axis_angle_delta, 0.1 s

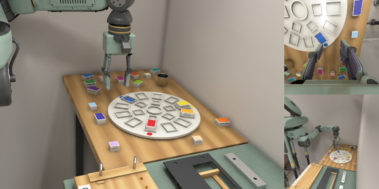R 574 187 73, 0 -1 -100, -100 6 0, 48. Camera 291 -616 438, 38 82 -43, 92 -38 8

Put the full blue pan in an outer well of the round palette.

position: -1.1 5.2 0.0; rotation: 0.09 -0.02 1.00 7.5
